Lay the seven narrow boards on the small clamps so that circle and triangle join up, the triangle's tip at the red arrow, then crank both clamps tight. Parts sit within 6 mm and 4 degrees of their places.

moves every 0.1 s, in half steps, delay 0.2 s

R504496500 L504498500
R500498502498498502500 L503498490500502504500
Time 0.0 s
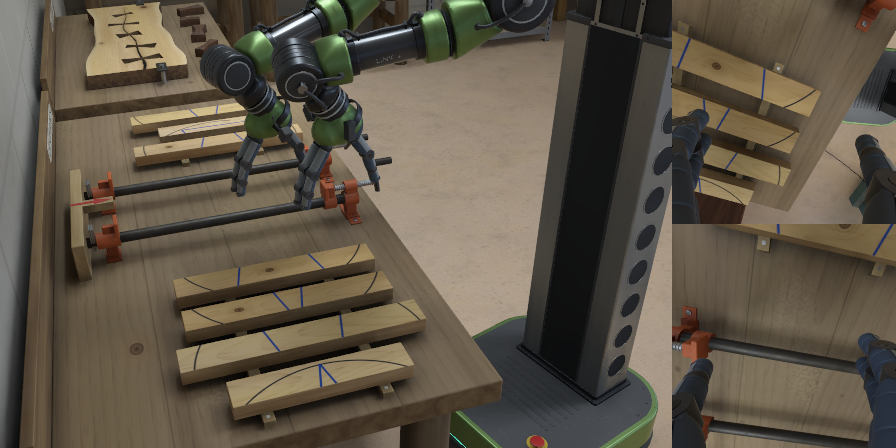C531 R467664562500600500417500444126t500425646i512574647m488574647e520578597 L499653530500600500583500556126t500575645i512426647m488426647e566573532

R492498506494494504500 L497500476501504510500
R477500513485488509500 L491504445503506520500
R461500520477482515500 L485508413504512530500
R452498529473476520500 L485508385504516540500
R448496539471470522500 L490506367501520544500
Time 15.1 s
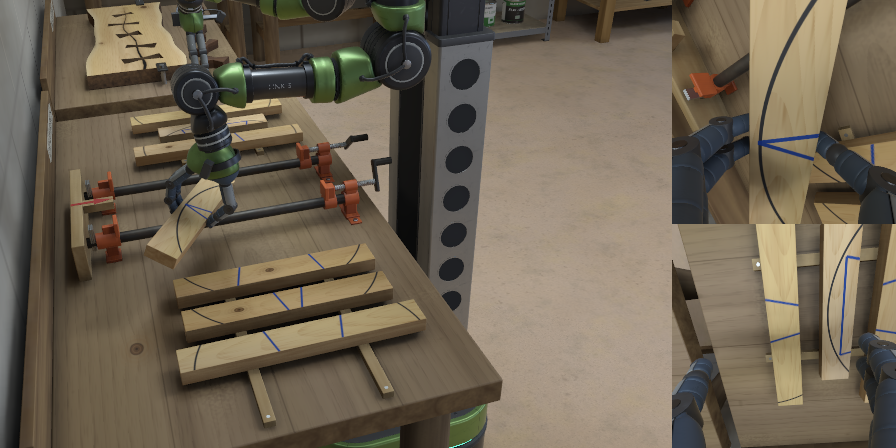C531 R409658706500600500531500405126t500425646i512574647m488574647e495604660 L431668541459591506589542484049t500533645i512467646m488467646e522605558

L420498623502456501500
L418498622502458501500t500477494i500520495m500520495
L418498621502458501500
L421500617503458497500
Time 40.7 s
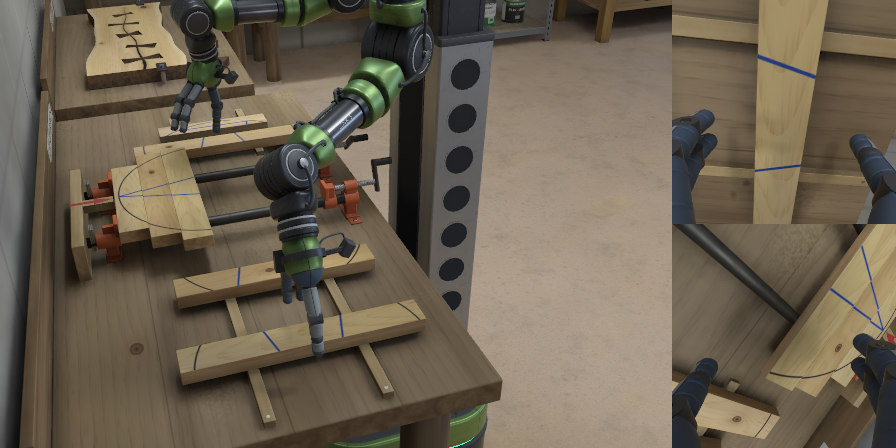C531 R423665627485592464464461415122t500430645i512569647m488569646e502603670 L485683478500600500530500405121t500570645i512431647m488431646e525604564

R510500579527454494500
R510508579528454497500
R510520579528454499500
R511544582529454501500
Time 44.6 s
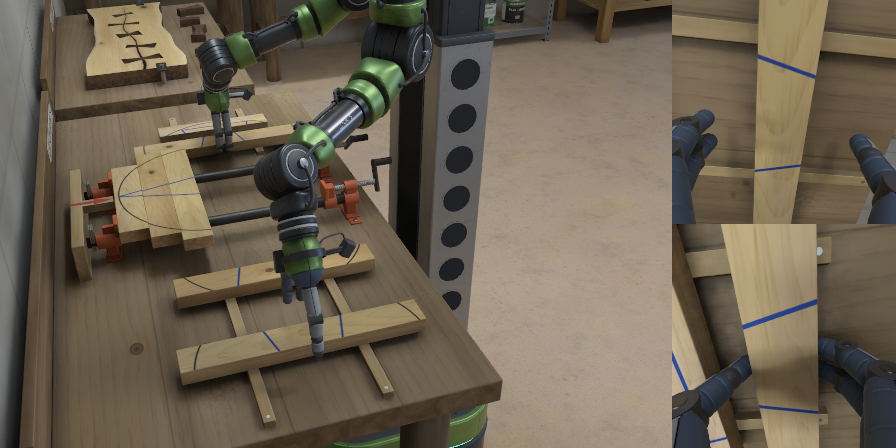C531 R427690662499600500530500404049t500467645i512534647m488534647e509602670 L485683478500600500530500405121t500570645i512431647m488431646e525605564

R502444501t500523493m500480495
Ri500481495
hold
Rt500522494m500481496
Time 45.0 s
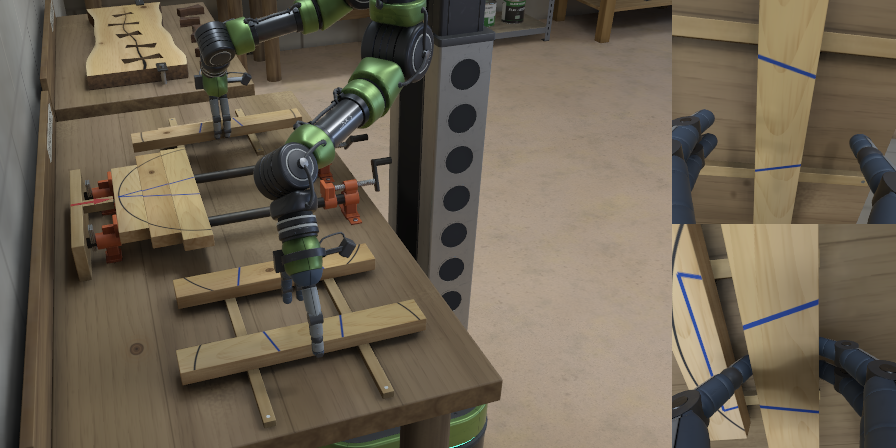C531 R427681662499600500530500405049t500468645i512534647m488534647e511601671 L485683478500600500530500405121t500570645i512431647m488431646e525605564

hold
Ri500482496
R502494501
R502486494500496500500
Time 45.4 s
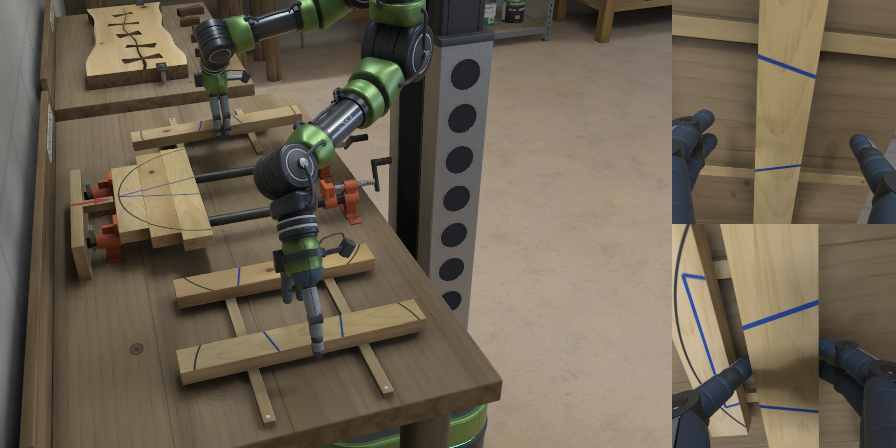C531 R427681662500600500530500405049t500468645i512534647m488534647e511601671 L485683478500600500530500405121t500570645i512431647m488431646e525605564

R504474489500492500500
R506458468500480500500
R508446450500468500500
R512446432500458500500
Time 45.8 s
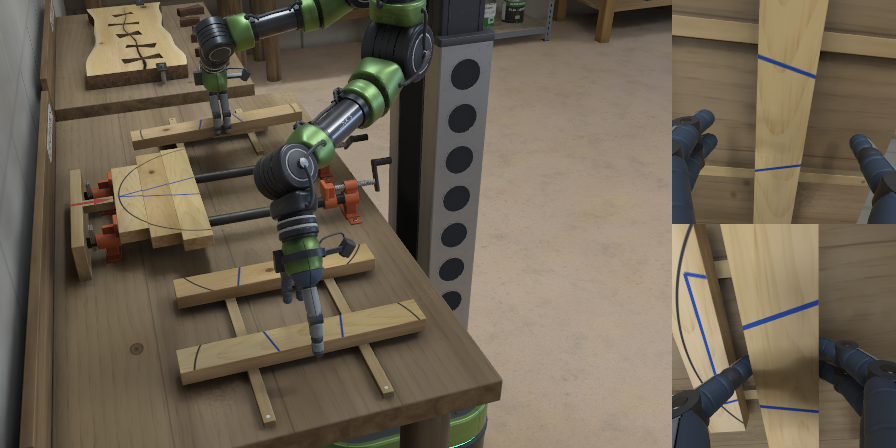C531 R427678660500600500533500406049t500468645i512534647m488534647e512601672 L485683478500600500530500405121t500570645i512431647m488431646e525605564

R513454422499450502500
R515468416499448502500
R517482415498446499500
R515490415498446499500
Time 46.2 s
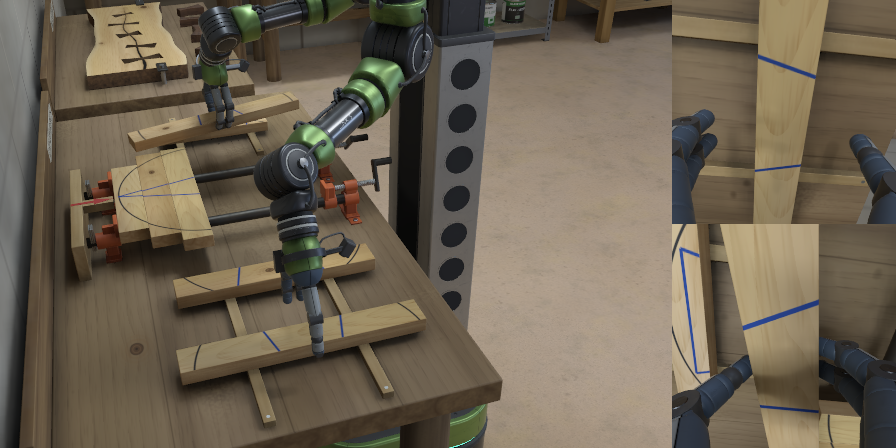C531 R429671649499600500555501417049t500468645i512534647m488534647e512600678 L485683478500600500530500405121t500570645i512431647m488431646e525604564

R515496415498446499500
R515496415498446499500
R515498415497446501500
R515498415497446501500
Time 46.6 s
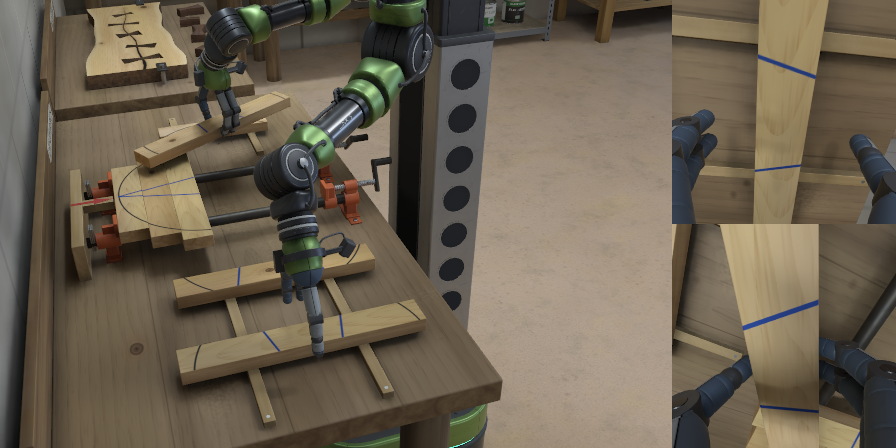C531 R431670636499600500577501436049t500468645i512534647m488534647e508600682 L485683478500600500530500405121t500570645i512431647m488431646e525605564

R516498413497446501500
R516496413498446499500
R516496413498446499500
R515496415498446499500
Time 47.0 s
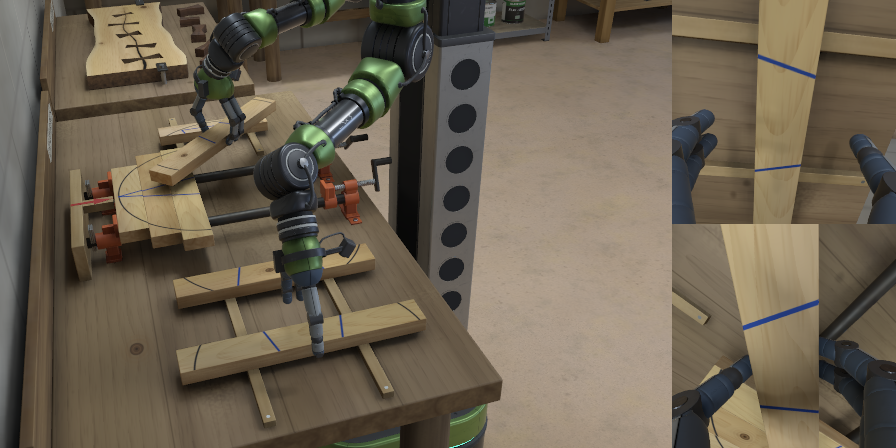C531 R433670622499600499592501461049t500468645i512534647m488534647e502601683 L485683478500600500530500405121t500570645i512431647m488431646e525605564

R515496415498446499500
R515496415498446499500
R515496415498446499500
R515496415498446499500
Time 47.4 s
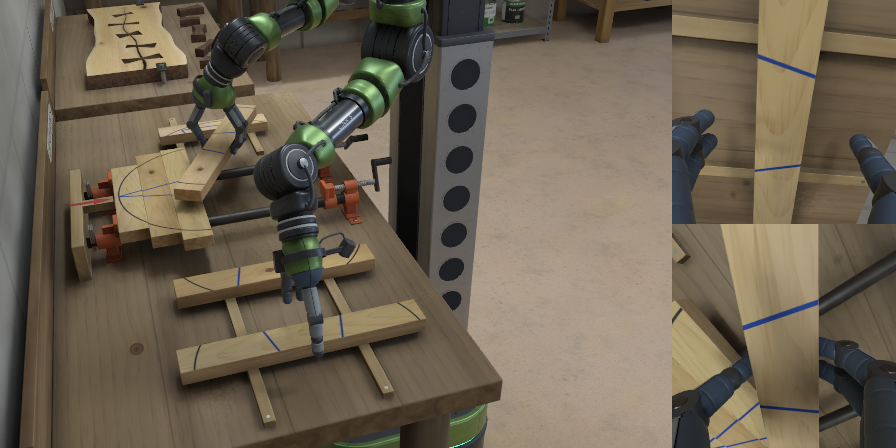C531 R435670608500600499599500490049t500468645i512534647m488534647e497603680 L485683478500600500530500405121t500570645i512431647m488431646e525605564

R515498416497448501500
R514508425498452499500
R512518439498460499500
R509536459498474499500t500521494
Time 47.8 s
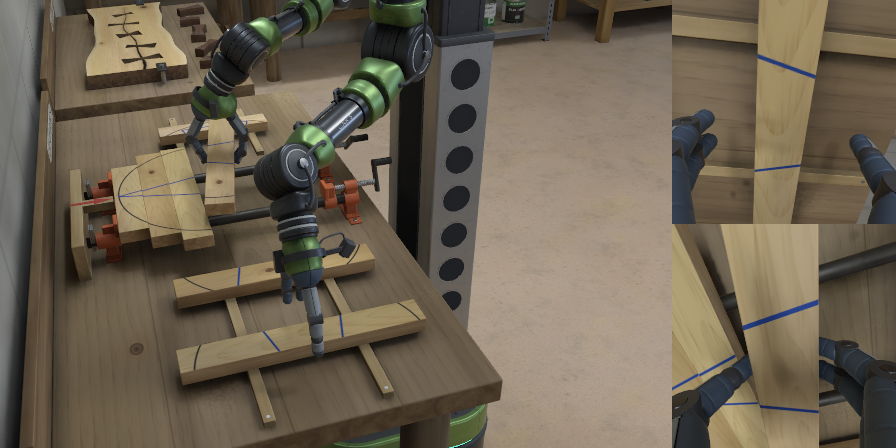C531 R437671595500600499598500518049t500468645i512534647m488534647e493604676 L485683478500600500530500405121t500570645i512431647m488431646e525605564

R507550479
R504554493498494499500
R503548499
R502532501
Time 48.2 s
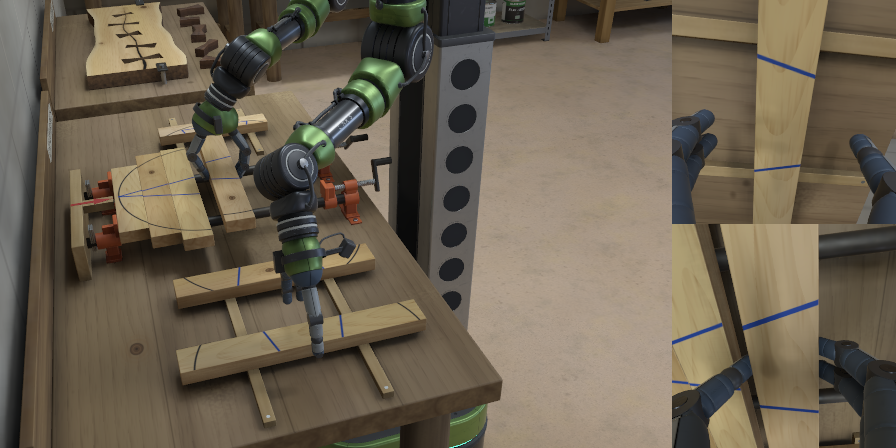C531 R438678590501600498596500529049t500468645i512534647m488534647e491604672 L485683478500600500530500405121t500570645i512431647m488431646e525605564

R502518501499500502500
hold
hold
hold
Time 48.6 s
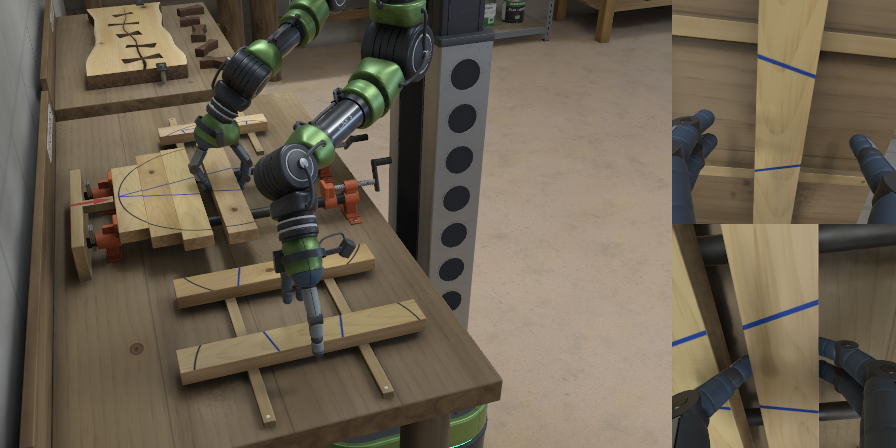C531 R438682590501600498596500530049t500468645i512534647m488534647e491604671 L485683478500600500530500405121t500570645i512431647m488431646e525604564

hold
R503500503498500506500t500511498i500491498m500490498 L501508503t500491500i500508500m500509500
R503496503496500513500t500501500i500499500m500500501 L503518503499500502500t500487500i500512500m500513500
R507490504492500525500t500499500i500502500m500502500 L503532503t500488500i500512500m500512500
R509486505488500536500t500498500i500503500m500503500 L503540503t500488500i500511500m500512500
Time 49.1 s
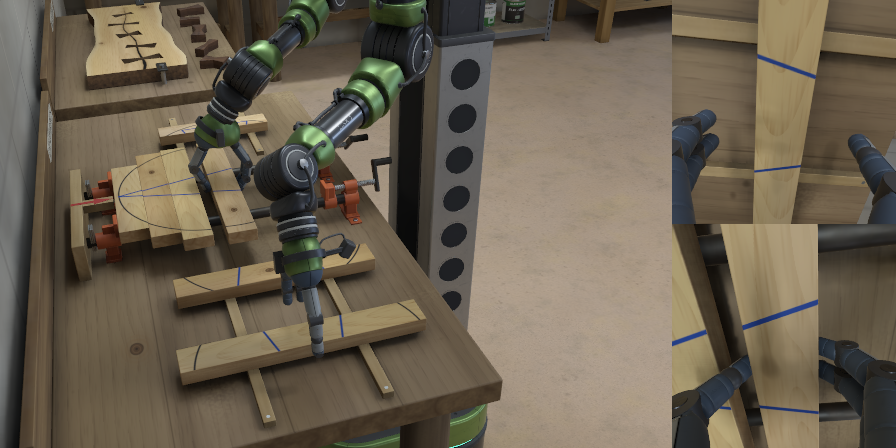C531 R438682590498600497596502529050t500466645i512534647m488534647e491604672 L485685478500600500530500405108t500563646i512437647m488439647e525604564

R509482505488500538500t500497500i500504500m500504500 L503540503t500488500i500512500m500513500
R504482501488498536500t500495500i500505500m500505500 L501534503t500488500i500512500m500513500
R492488498t500495500i500503500m500503500 L501522503t500488500i500512500m500512500
R481494494496500513500 Lt500488500i500512500m500512500
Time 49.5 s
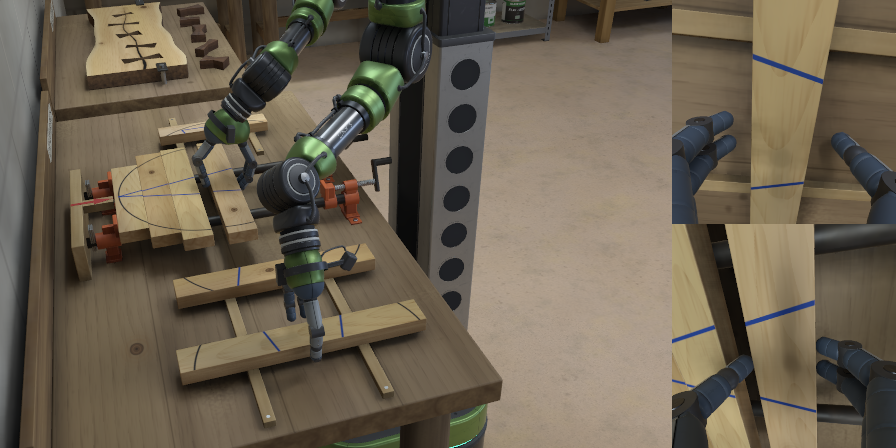C531 R439680590480598492593522529058t500463645i512538647m488538647e492603678 L485691478500600500530500405079t500548645i512451647m488453646e524605563

R469498492t500499500 Lt500488500i500512500m500512500
R463498490 Lt500490500i500512500m500510500
R465498491 Lt500495500i500505500m500505500
R473500493 Lt500499500i500501500m500501500
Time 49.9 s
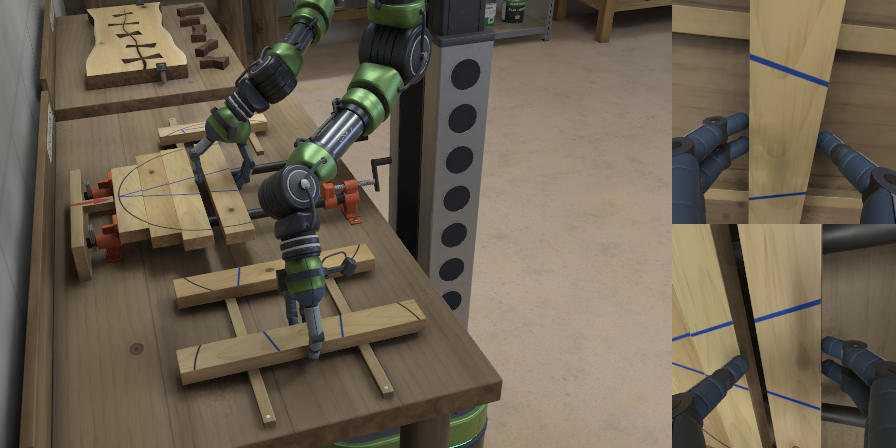C531 R435679589475596490592527528064t500459645i512541647m488541647e492604677 L485692478500600500530500405053t500535646i512464647m488465647e524605562

Ri500498499m500498499 Lt500491498i500507499m500507499
L502496501t500481495i500514497m500515497
L502476501t500474492i500520495m500521495
Ri500498500m500498500 L500454500
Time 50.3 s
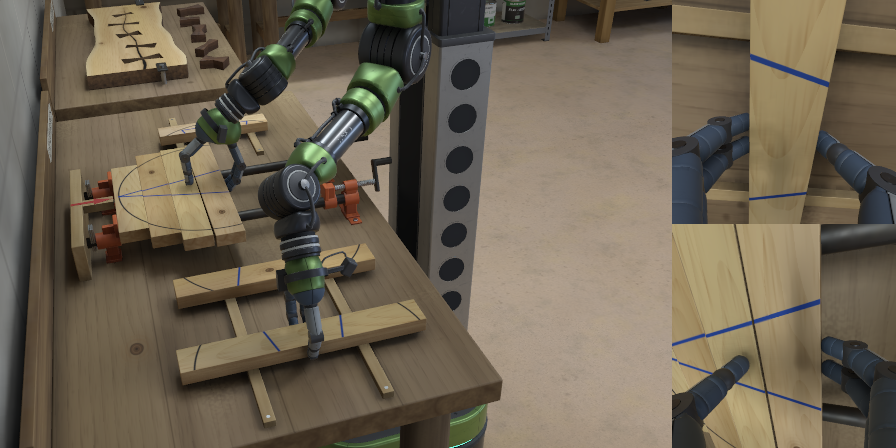C531 R432679588475596490592527528063t500460645i512540646m488540646e492604675 L485692478500600500530500405050t500533645i512466647m488466647e524605562

L500436500t500475492i500521495m500522495
Ri500497500m500497500 L499428502
L501444503
Ri500497500
